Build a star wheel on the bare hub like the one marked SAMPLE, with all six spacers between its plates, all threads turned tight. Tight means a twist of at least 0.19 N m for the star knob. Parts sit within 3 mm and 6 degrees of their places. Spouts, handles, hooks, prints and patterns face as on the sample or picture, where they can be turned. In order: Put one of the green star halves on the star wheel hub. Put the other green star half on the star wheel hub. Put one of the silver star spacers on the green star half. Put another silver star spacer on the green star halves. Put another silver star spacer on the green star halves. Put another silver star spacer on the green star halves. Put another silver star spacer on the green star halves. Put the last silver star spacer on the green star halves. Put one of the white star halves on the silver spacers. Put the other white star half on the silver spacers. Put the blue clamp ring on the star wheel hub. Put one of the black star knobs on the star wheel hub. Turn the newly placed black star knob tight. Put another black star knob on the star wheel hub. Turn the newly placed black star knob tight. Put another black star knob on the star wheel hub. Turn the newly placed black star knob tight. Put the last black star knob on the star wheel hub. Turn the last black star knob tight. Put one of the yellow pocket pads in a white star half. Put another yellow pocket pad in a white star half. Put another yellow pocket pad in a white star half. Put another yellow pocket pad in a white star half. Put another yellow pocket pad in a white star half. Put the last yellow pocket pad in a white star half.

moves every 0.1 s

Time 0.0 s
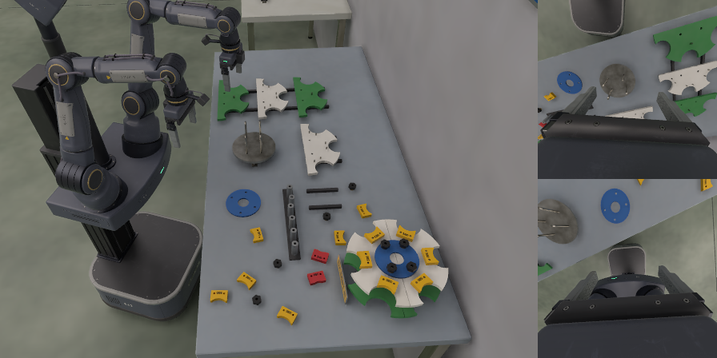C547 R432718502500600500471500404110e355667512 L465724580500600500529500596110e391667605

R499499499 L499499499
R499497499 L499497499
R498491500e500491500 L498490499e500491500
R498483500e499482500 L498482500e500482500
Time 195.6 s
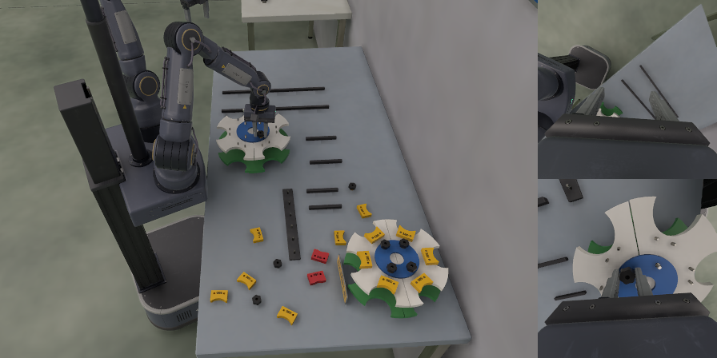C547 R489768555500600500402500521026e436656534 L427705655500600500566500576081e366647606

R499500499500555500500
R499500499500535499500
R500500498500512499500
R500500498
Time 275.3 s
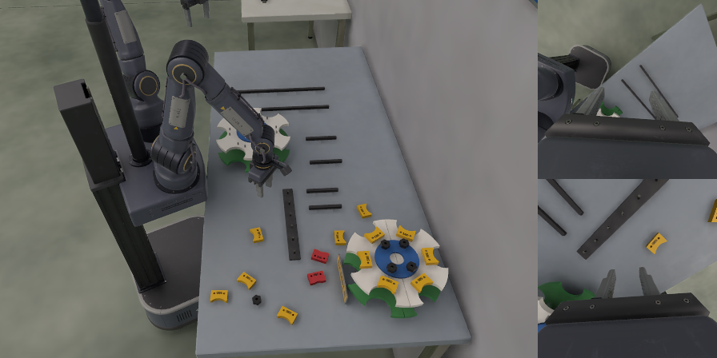C547 R493768481500600501448500415042e447645485 L427705655500600500566500576081e366646606

R503512437499488500500
R502512436499488499500
R500513437500489499500
R497514437500489500500
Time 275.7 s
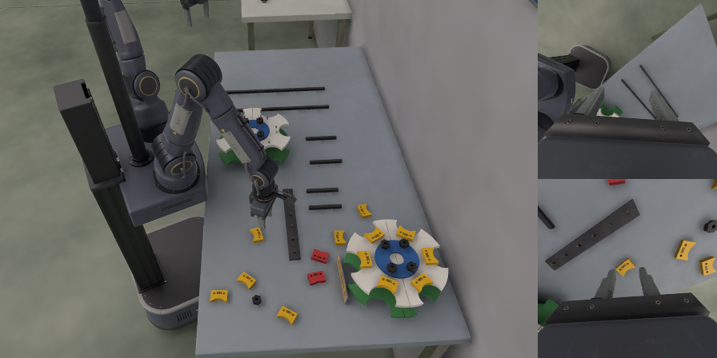C547 R493773453500600501464501407042e454649475 L427705655500600500566500576081e366646606

R496515436499488500500
R494516436499488500500
R492517437499488500500
R491518437499488500500
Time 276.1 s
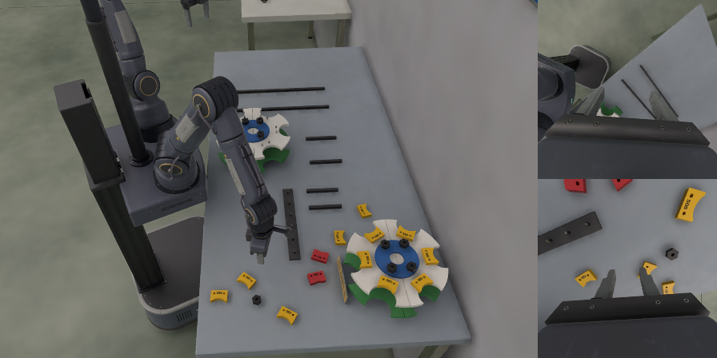C547 R491781426500600501482500402042e464657464 L427705655500600500566500576081e366646606

R490518438500489500500
R489518443500490500500
R490518451499491500500
R493517471499494500500
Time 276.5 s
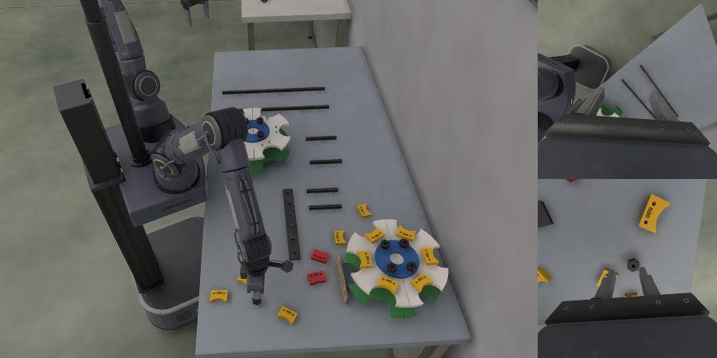C547 R487789403499600501496501400042e470668450 L427705654500600500566500576081e366646606

R496515487
R498508496e505507497
Re503502501
hold
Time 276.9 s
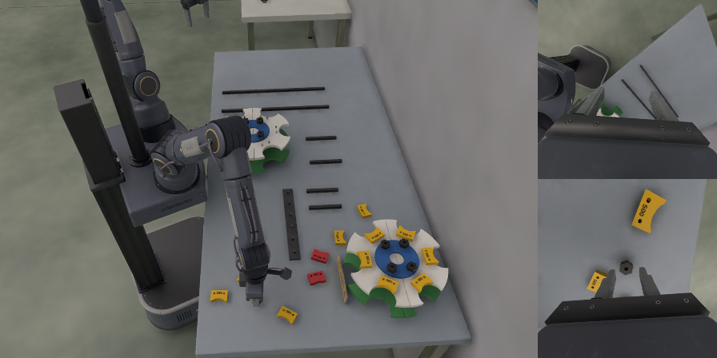C547 R487793401499600500497500400042e472672447 L427705654499600500566500576081e366646606

hold
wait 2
R499499501
R499499502
hold
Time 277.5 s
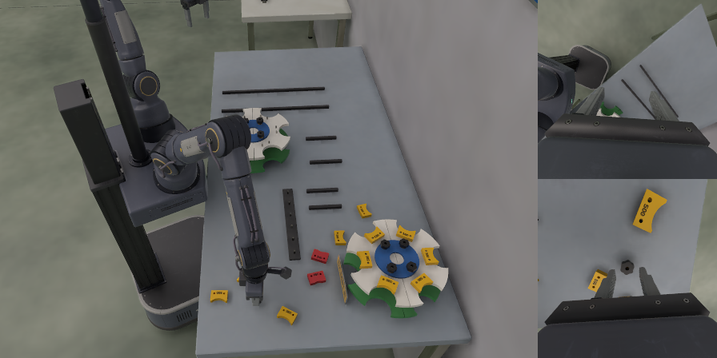C547 R487792402499600500497500400042e472672447 L427705654500600500566500576081e366646606

hold
hold
R499503500500500499500
R499508500500501499500
R499513500
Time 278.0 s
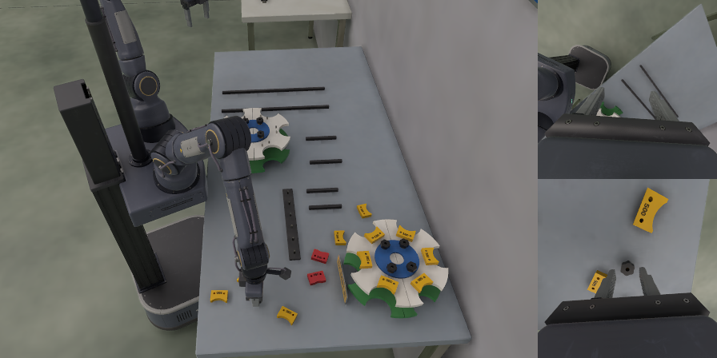C547 R487794402500600500496500400042e472673446 L427705654500600500566500576081e366646606

R499516500
R499514500
R499508500
R499503500
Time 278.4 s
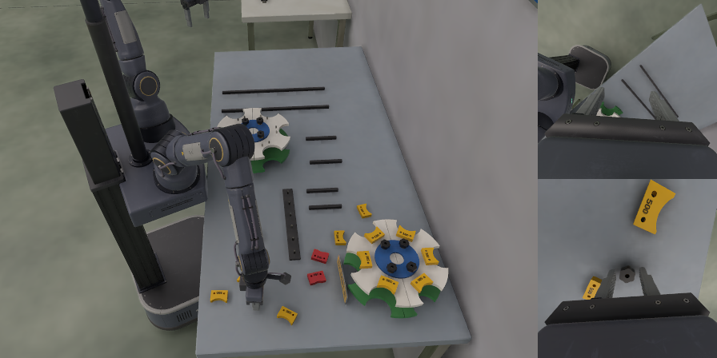C547 R487800402500600500496500400042e474676444 L427705654499600500566500576081e366646606

hold
hold
R499500501500500499473
hold
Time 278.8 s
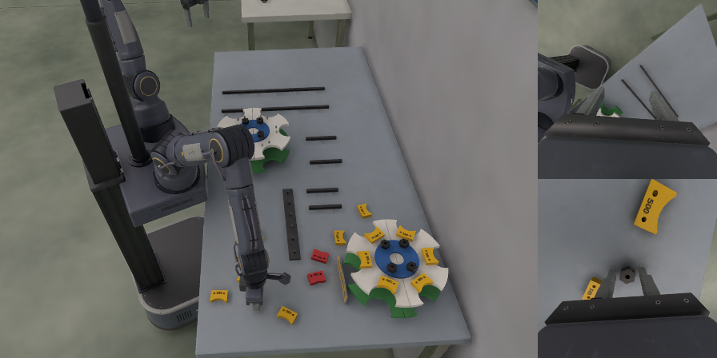C547 R487801402501600500496500400042e474677443 L427705654499600500566500576081e366646606

R499499500
hold
hold
hold
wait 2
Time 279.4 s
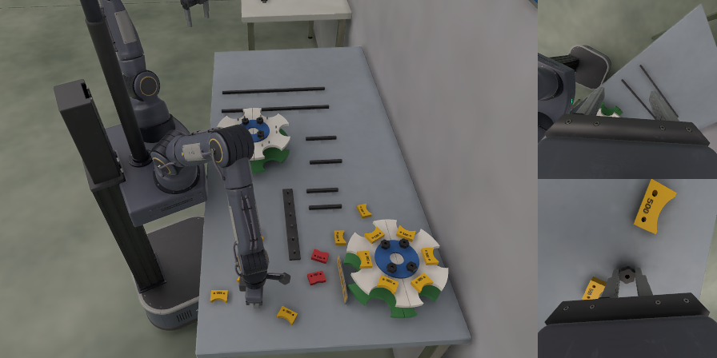C547 R487800402501600500496500400026e474676443 L427705654500600500566500576081e366646606

R499489500
R499478502500499500500
R501468513500491500500
R505461526500480500500
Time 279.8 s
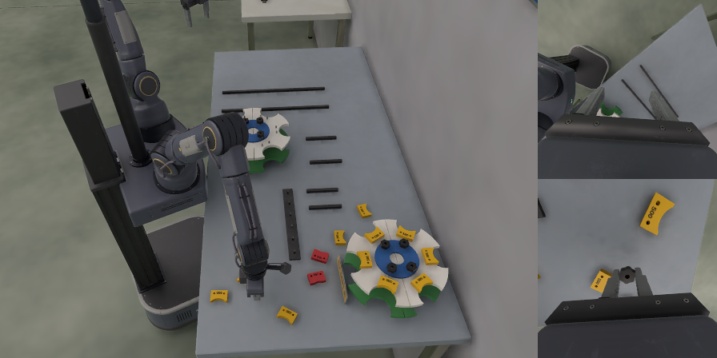C547 R487790406501600500506500400026e471670447 L427705654499600500566500576081e366646606

R508465542500468501500
R509473554500459501500
R509478561500453500500
R507481562501452500500
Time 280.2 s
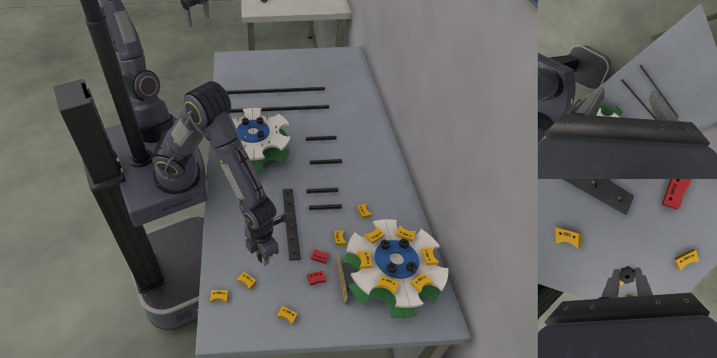C547 R492778430500600500564500423026e460656458 L427705655499600500566500576081e366646606

R505482562501452500500
R504484560501454500500
R502485561501453500500
R501485562500451500500
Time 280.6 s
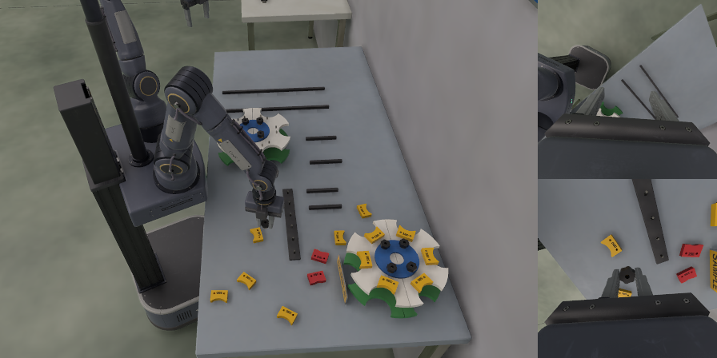C547 R494771456500600501599500485026e449650464 L427705655499600500566500576081e366646606

R499485562500451500500
R497487562501452500500
R494488560501453501500
R493489561501452501500
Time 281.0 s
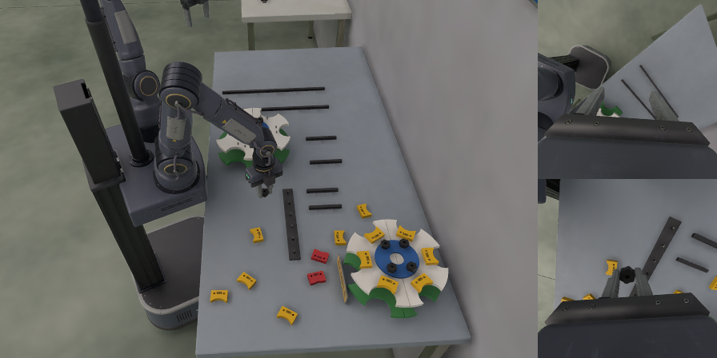C547 R492766483499600500583501556026e445648465 L427705655499600500566500576081e366646606

R492490561501452500500
R490491561501452500500
R488492561501452500500
R486493561501451500500
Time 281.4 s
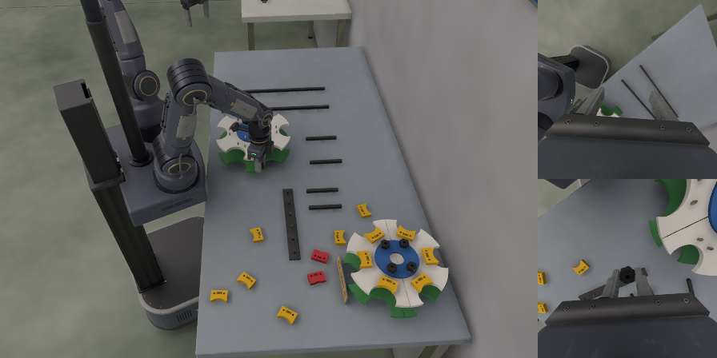C547 R488762510499600499522501598026e449648469 L427705655500600500566500576081e366646606

R484493561501451501500
R483494560501452501500e521503527
R481496561501451500500
R479498560500452500500
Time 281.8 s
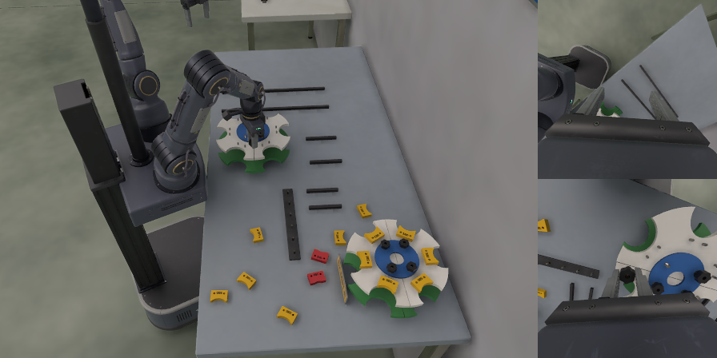C547 R481760537499600499450501587026e459650481 L427705655500600500566500576081e366646606

R479500553500457500500
R481503546501462500500
R488507527501477501500
R495510512501490501500
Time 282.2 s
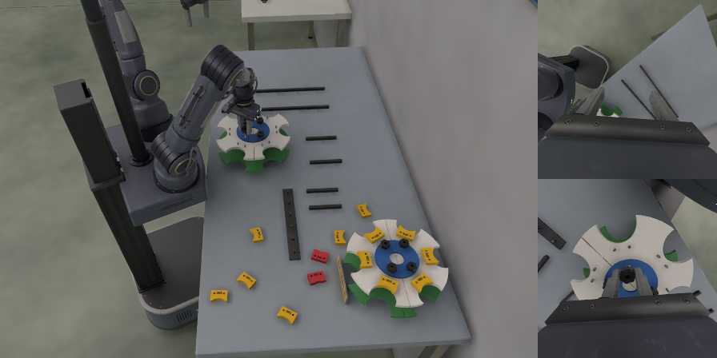C547 R474762554499600498416500555026e467654494 L427705655500600500566500576081e366646606

R498507503501496500500
hold
R500500499
R500500499
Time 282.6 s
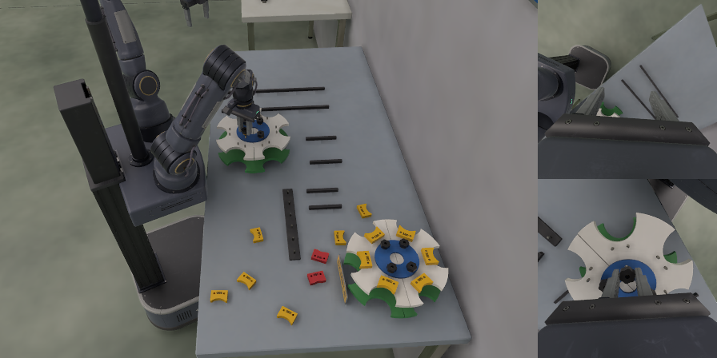C547 R474764555499600499415500553026e468655495 L427705655500600500566500576081e366646606

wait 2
R500499498
hold
R500500498
hold
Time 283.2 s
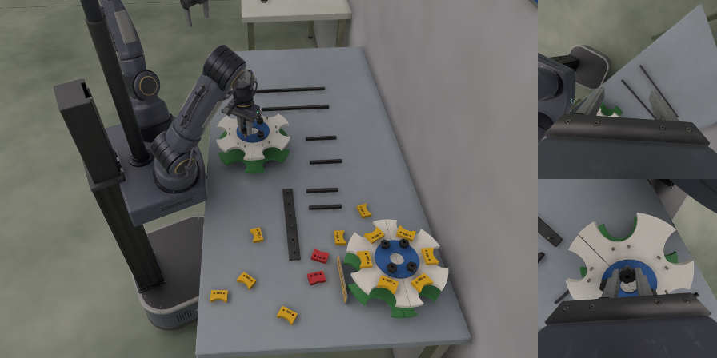C547 R475764554499600499415500553026e468655495 L427705655500600500566500576081e366646606

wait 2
R499500499
R499502499
R499504499
R499505499
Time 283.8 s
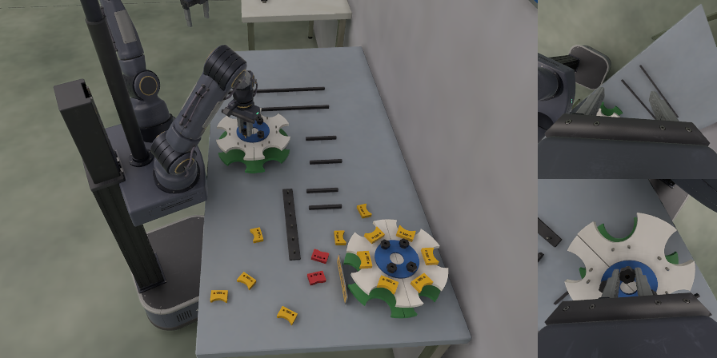C547 R474765554499600499415500553026e469655496 L427705655500600500566500576081e366646606

R499505499
R499505499
R499505499
R499505499
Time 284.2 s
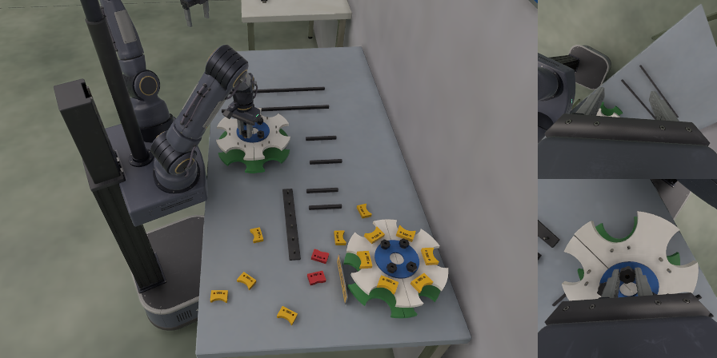C547 R475767554500600499415500553026e470656497 L427705655500600500566500576081e366646606

R499504499
R499499499
hold
hold
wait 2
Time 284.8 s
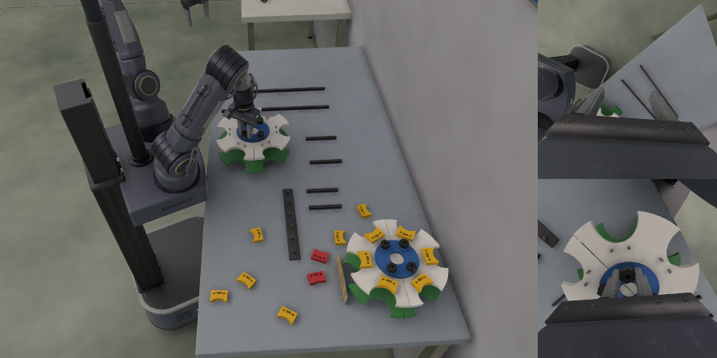C547 R475767554499600499415500553026e470656497 L427705655500600500566500576081e366646606

hold
R499499498500525500500
R499499498500550500500
R499500498500558500500
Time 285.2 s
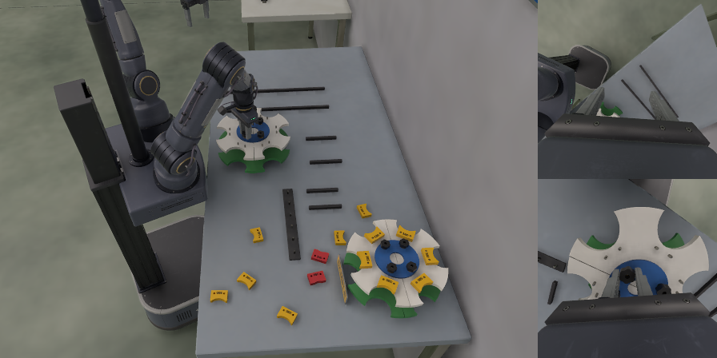C547 R475768554499600499449500586026e468655498 L427705655500600500566500576081e366646606

R498500499500558500500
R498500499500558501500
R498500499500560501500
R498500499500559500500e484493510
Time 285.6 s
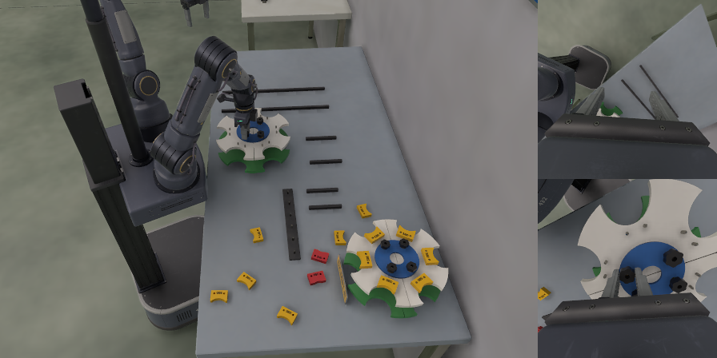C547 R475768554499600500536500593026e462652502 L427705655500600500566500576081e366646606

R498499499500557500500
R499499500500541501500
R499499500500527501500
R499499500501521500500
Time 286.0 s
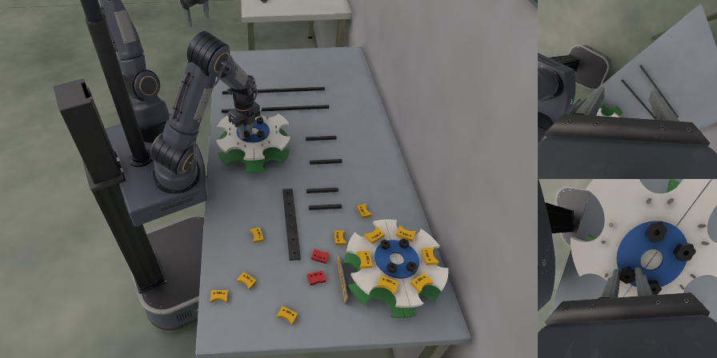C547 R475768554499600500580500559026e457650505 L427705655500600500566500576081e366646606

R499499500501519500500
R499499500500519500500
R499499500500522500500
R499500500501536500500
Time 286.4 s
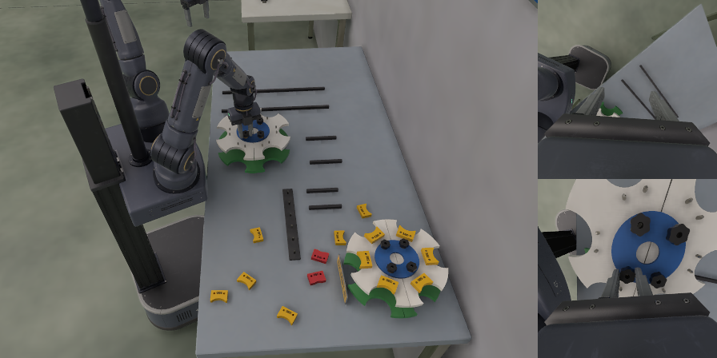C547 R475768554500600501596500528026e455649507 L427705655500600500566500576081e366646606

R499500500501550500500e483497512
R499500500500557500500
R499500500500559500500
R499500500501558500500
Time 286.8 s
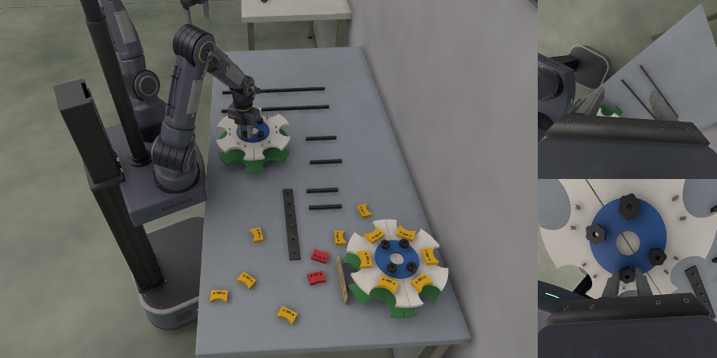C547 R474768554500600500585500447026e447648512 L427705655500600500566500576081e366646606

R500500500501559500500
R500500500500560500500
R500500500500556500500
R500500499501541500500
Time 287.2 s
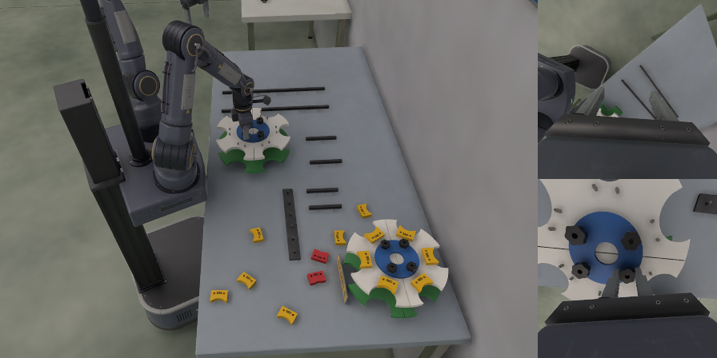C547 R474768554501600500516500401026e440648519 L427705655500600500566500576081e366646606

R500500499500527499500e488501510
R500500499500520500500
R500500499500520500500
R500500499500519499500
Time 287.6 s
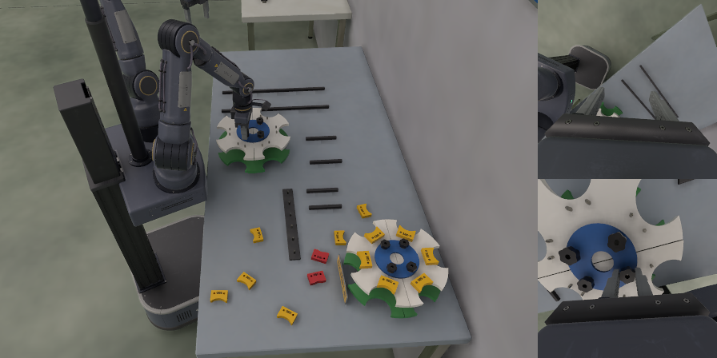C547 R474768554501600500483500401026e436649522 L427705655500600500566500576081e366646606

R500500499500522500500
R500500499500536500500
R500500499500550499500e478507519
R500500498500556500500
